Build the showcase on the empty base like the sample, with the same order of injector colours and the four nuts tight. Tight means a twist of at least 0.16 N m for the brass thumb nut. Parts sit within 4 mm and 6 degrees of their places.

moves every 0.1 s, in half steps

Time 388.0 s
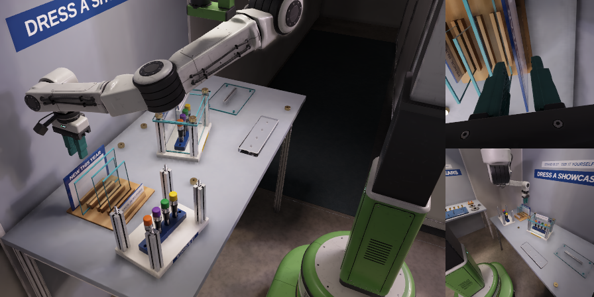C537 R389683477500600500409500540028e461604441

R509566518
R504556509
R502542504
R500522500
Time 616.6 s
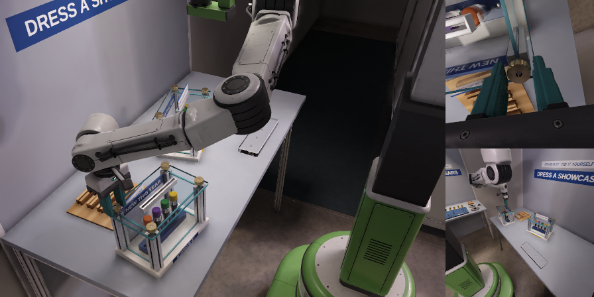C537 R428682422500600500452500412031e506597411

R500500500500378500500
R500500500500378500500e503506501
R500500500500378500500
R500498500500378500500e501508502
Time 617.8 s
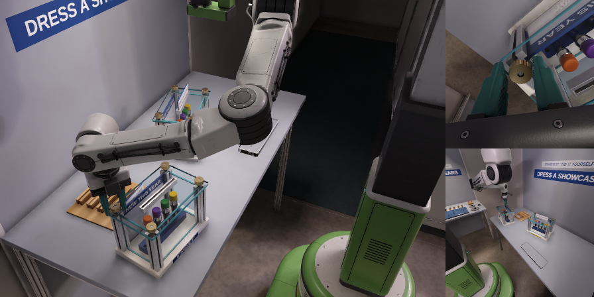C537 R428682422500600500581500559031e508604413

R499500503500384500500e504516505
R500500500500424500500
R500498500500470500500
hold
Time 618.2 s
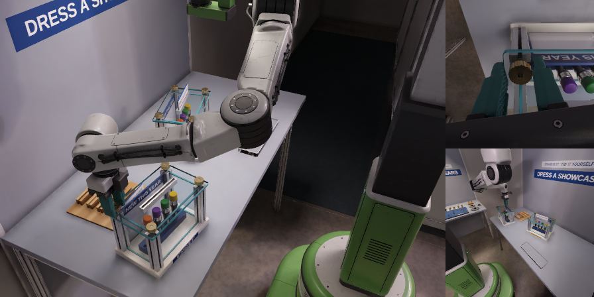C537 R428682422500600500537500593031e508606413

hold
R500500500500500500468
hold
hold
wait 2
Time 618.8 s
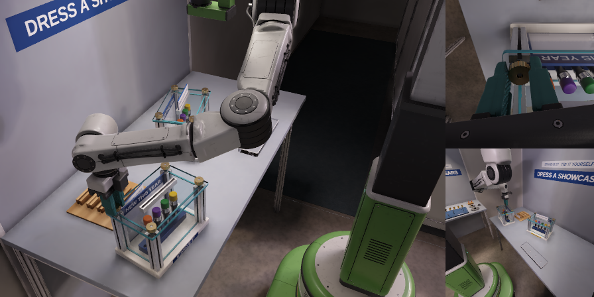C537 R428682422501600500537500593025e508606413

hold
R500498500500506500500
R500498500500546500500
R500498500500592500500e496482495
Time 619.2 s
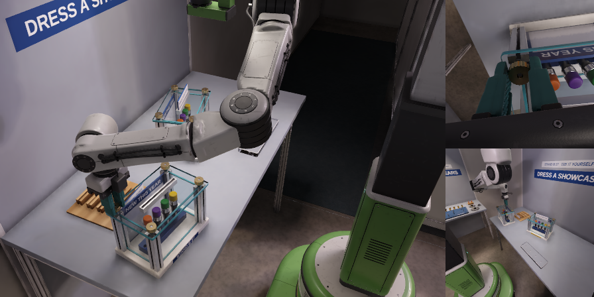C537 R428682422501600500557500582024e508606413

R499498498500616500500
R499498498500620500500
R499498498500622500500e500482496
R499498498500622500500
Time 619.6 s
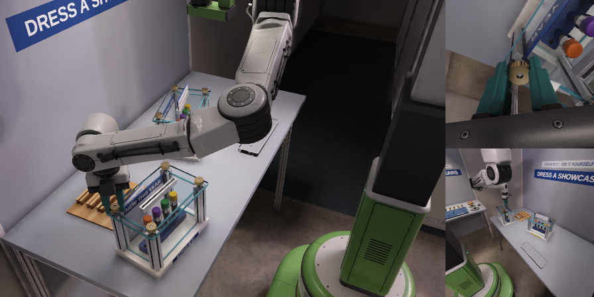C537 R428682422501600500600499508024e507603413

R499498498500622500500e494480496
R499498498501622502500
R499498498500622500500
R496498497500622500500e495486498
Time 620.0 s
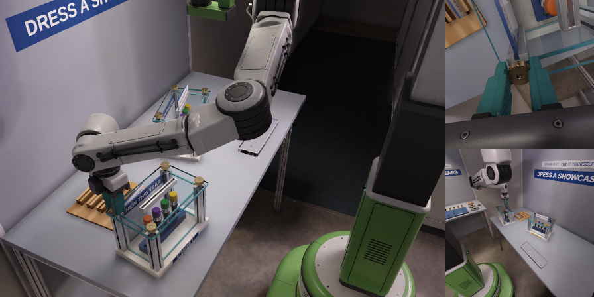C537 R428682422501600500568500427024e507600412

R497498499500622500500
R497498499501622502500e495486498
R497498499501622502500
R497498499501622502500
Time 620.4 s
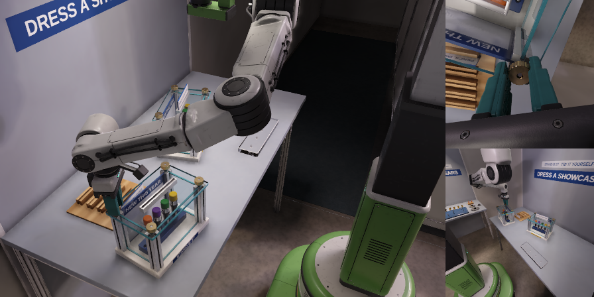C537 R429682422501600500486500401024e506597412

R497498499501622502500e493490499
R497498499501622502500
R497498499501622502500
R498498501500622500500e496492500
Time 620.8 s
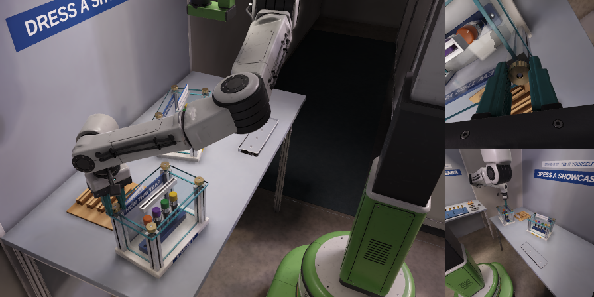C537 R428682422500600500414500449024e505596411

R498498501500622500500
R498498501500622500500e497490499
R498498501500622500500
R498498501500622500500e496492500
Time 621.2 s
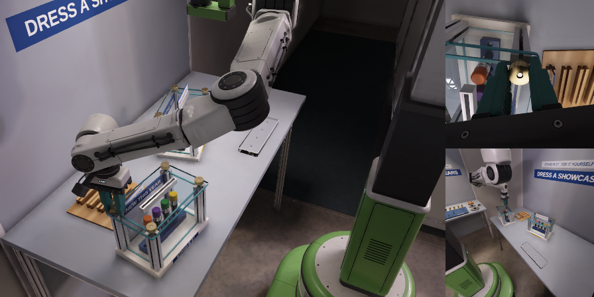C537 R428682422500600500407500536024e504594411

R498498501500622500500
R500498500500622500500e497492499
R500498500500622500500
R500498500500616500500e496496500
